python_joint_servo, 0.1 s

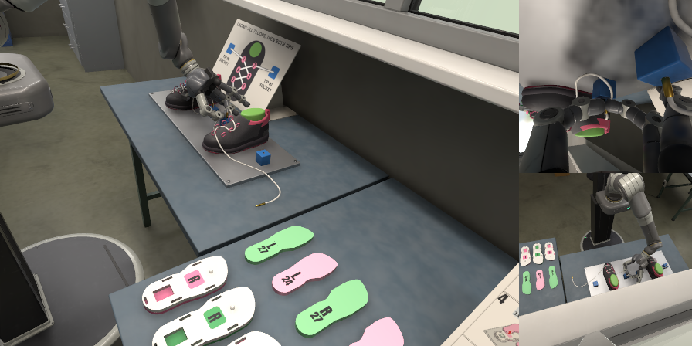R joints 24 53 37 112 104 -83 -99, 627 -130 53, 28 -68 -68, 93 38 1, 0, tips 0 -12 157, 30 94 177, 0 9 161, -30 95 176. Torso joints 754. Base. Camera 50 -923 532, 56 59 -58, 76 -64 9
arm.servo_j([0.423, 0.927, 0.651, 1.950, 1.811, -1.442, -1.724])
arm.gripper.move(0.000)
arm.move_thumb(0.000, -0.012, 0.157)
arm.move_index(0.030, 0.094, 0.177)
arm.move_middle(0.000, 0.009, 0.161)
arm.move_ring(-0.030, 0.095, 0.176)
torso.move(0.754)
base.move(0.000, 0.000, 0.000)

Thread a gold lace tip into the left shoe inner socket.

arm.servo_j([0.422, 0.937, 0.648, 1.945, 1.808, -1.439, -1.726])
arm.move_thumb(0.000, -0.001, 0.151)
arm.move_index(0.030, 0.095, 0.177)
arm.move_middle(0.000, -0.013, 0.147)
